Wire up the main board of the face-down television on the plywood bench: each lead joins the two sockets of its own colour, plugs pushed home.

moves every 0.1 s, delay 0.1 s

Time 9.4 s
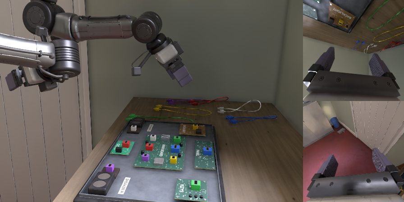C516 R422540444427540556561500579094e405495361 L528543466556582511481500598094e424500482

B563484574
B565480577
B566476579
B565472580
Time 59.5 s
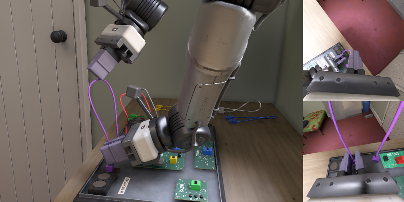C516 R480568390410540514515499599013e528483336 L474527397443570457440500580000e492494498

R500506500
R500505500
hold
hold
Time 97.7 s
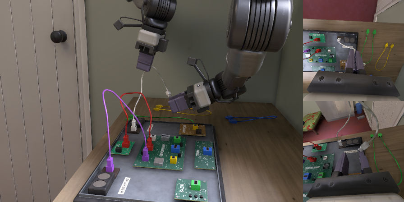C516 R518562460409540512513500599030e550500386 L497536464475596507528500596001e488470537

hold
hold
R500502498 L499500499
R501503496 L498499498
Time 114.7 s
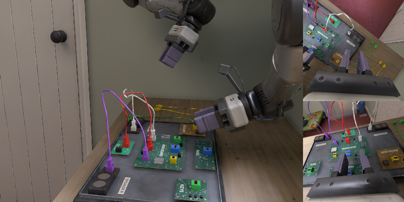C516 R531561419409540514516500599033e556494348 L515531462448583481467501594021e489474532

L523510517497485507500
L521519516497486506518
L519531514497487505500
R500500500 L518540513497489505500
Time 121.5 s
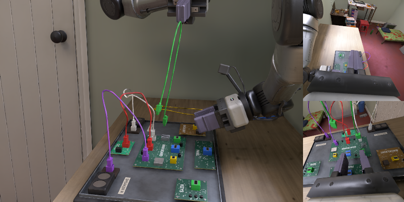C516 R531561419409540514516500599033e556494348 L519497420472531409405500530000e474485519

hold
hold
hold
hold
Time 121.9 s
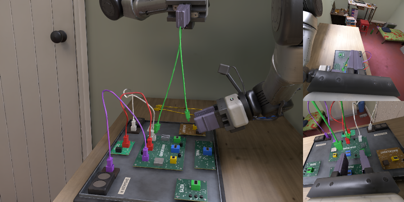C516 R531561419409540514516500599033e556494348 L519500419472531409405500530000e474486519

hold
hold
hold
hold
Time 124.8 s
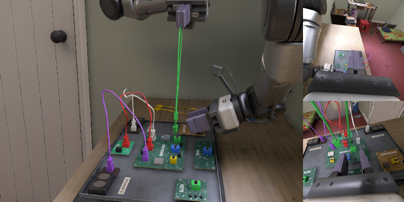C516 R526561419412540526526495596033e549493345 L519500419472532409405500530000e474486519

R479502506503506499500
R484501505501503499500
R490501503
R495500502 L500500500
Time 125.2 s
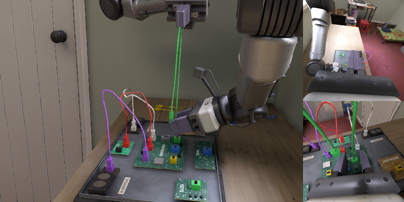C516 R517562421416541535534490593033e541491344 L519500419472532409405500530000e474486519

R498500500
hold
R500500500500500500467
hold
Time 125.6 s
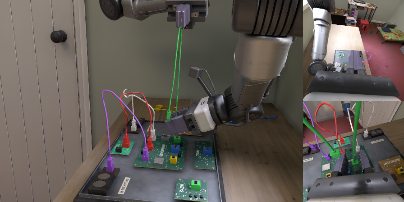C516 R516562422416541535534490593033e541491344 L519500419472532409405500530000e474486519

hold
hold
hold
hold
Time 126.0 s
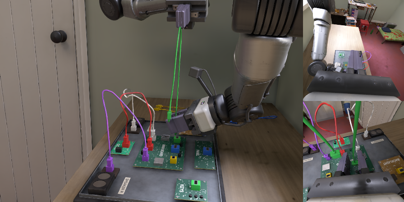C516 R516562422416541535535490593018e541491344 L519500419472532409405500530000e474486519

hold
hold
R502501502500499501500 L500503500
R504502504499496501500 L501507501
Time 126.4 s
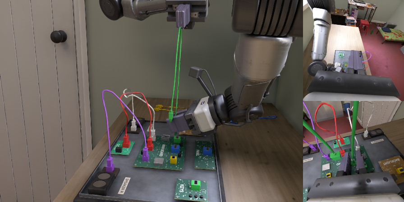C516 R516562422416541535535490593016e541491344 L519500419472532409405500530000e474486519

R507503507497493502500 L502513502
R509505510495491502500 L503518503
R508506511495490502500 L502521503500499500500
R505505511496490502500 L502520503
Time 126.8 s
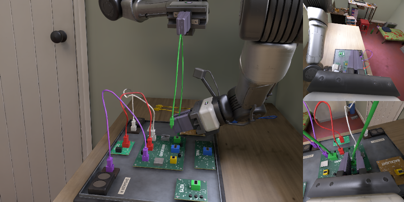C516 R518564424412540526526495596016e545494350 L520505420471531409405500530000e474486518

R499504508497493502500 L502515502
R496503505498496501500 L502509501
R495502501 L501505500
R495501501
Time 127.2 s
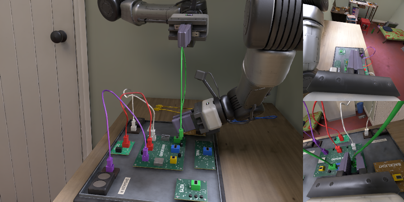C516 R519566428409539515516500599016e549497358 L521511421472531409404500529000e473487517

hold
hold
hold
R500501500
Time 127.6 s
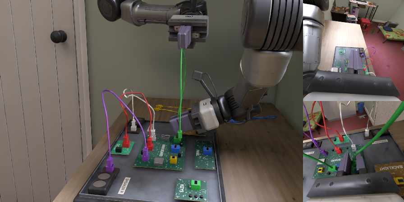C516 R517566428409539515516500599016e549497359 L521512421472531409404500529000e473487517

R500502500
R501502500
R501503500
R500505500
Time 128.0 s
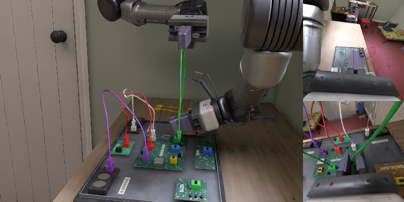C516 R517567428409539515516500599016e549497359 L521512421472531409404500529000e473487517

R500507500
R500508500
R500509500
R500508499
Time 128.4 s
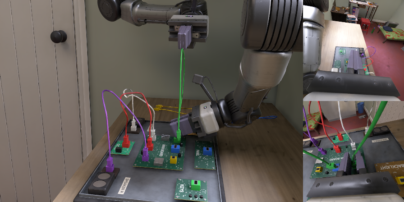C516 R518569428409538515516500599016e549498361 L521512421472531409404500529000e473487517

R500507499
hold
R500508499
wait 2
R500504500500500499500
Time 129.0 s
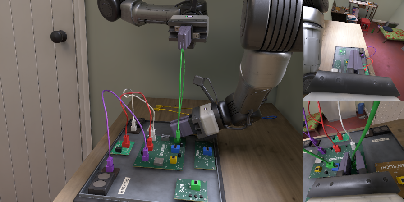C516 R518569428408538515516500599016e549498361 L521512421472531409404500529000e473487517

R500501500500500500517
R500500500 L500499501
hold
hold
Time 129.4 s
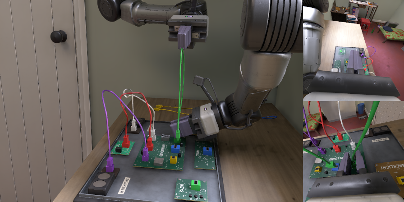C516 R518569428408537515516500599016e549498361 L521512421472531409404500529000e473487517

hold
hold
hold
R503498499
R507496498
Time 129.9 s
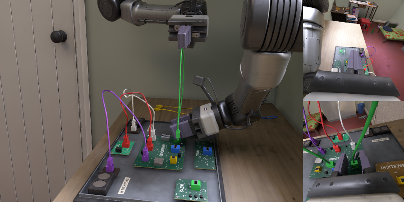C516 R518569428408538515516500599033e549498361 L521512421472531409404500529000e473487517

R513491496500500499500
R518487493
R521484485500500499500
R521485477500500499500
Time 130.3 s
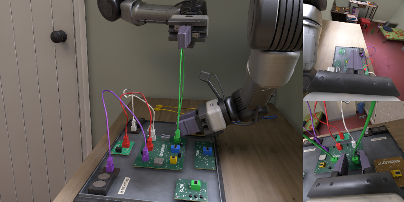C516 R522565427409538515516500599033e551497357 L521512421472531409404500529000e473487517

R515489470
R509495469
R505498475500500500500
R503499484
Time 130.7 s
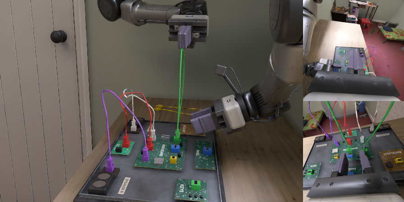C516 R529561417409540515516499599033e555493346 L521512421472531409404500529000e473487517

R501500492
hold
hold
R497502502499500499500
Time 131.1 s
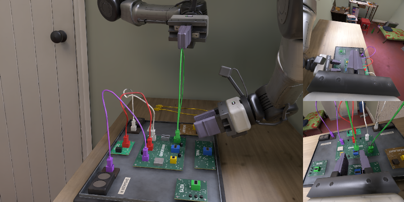C516 R530561411409540515516499599033e555492342 L521512421472531409404500529000e473487517

R494503503498499499500
R488504506497498499500
R484505508496497499500
R480506508496497498500
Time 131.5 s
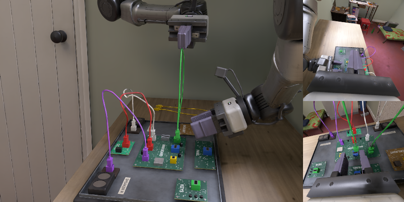C516 R528562412410541512514502599033e554492344 L521512421472531409404500529000e473487517

R479505507496498498500
R482503505
R487501502499499500500
R492500500
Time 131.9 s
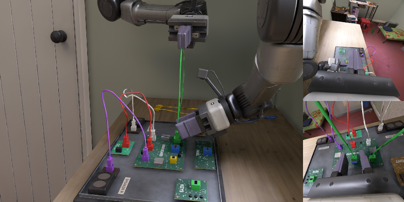C516 R519564415410543507511507599033e550494348 L521512421472531409404500529000e473487517

R496500500
R498500500
hold
R500500500500500500467
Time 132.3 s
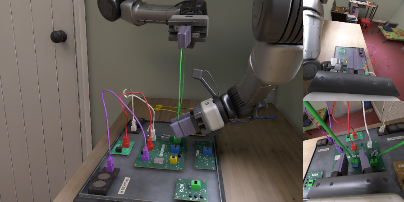C516 R517564415410543507511507599033e549494348 L521512421472531409404500529000e473487517

hold
hold
hold
hold
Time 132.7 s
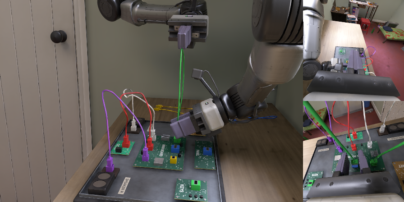C516 R517564415410543507511507599022e549494348 L521512421472531409404500529000e473487517

hold
hold
hold
R501500495 L498502497
R502500489 L496505494
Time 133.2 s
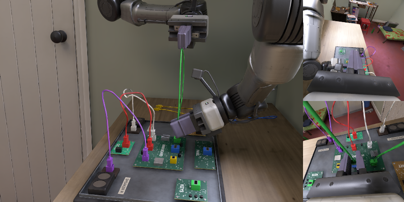C516 R517564415410543507511507599016e549494348 L521512421472532409404500529000e473487517

R505500478501501501500 L493510489499500500500
R507500469502501501500 L490514486
R508500460503501501500 L486518482
R508500456503501502500 L484521478
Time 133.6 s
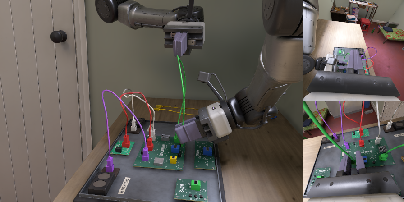C516 R519564405410542508511505599016e550491342 L517516416472531409404500529000e471489514

R509500455502501502500 L483523477
R509500455502501502500 L483523477
R509501458502501502500 L483522478
R507502462502502501500 L484521479
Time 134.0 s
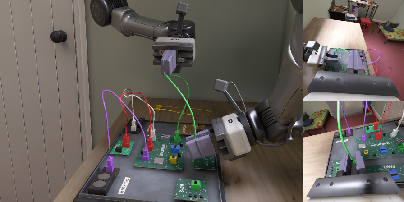C516 R523564386409539511513501599016e553484330 L510526406472531409404500529000e468492506

R504504470 L486519481
R500504478501501500500 L488516484
R496504488500501501500 L491512489
R493503495 L495508493
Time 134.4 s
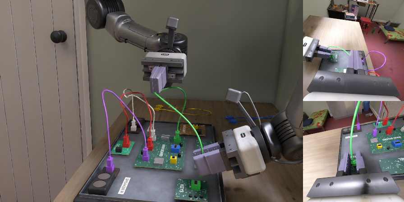C516 R525565374409539514515500599016e554480324 L504534399472531409404500529000e466494500

R493502500 L498503497
R495501501
hold
hold
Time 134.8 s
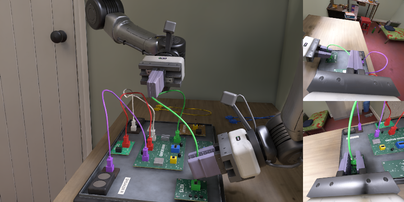C516 R522566374409538514516500599016e552480324 L503535397472531409404500529000e465495498

hold
R501501500
R501502500
R500503500501501499500
R500504500
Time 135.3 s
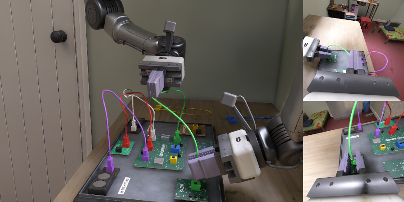C516 R522566374409538514516500599016e552480324 L504535397472531409404500529000e465495498

R500505499500500500500
R500506500
R500508500
R500509500
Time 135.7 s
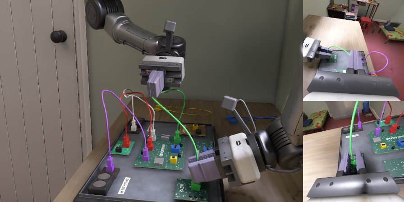C516 R522568374409538515516500599016e552481325 L504535397472531409404500529000e465495498

R500509500
R500507500
hold
hold
R500504500500500499500
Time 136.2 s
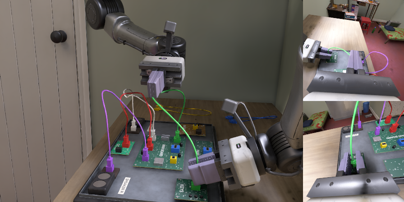C516 R522569374408537515516500599016e552482327 L504535397472531409404500529000e465495498

R500501500500500500517 L499500501500500500521
R500500500
hold
hold
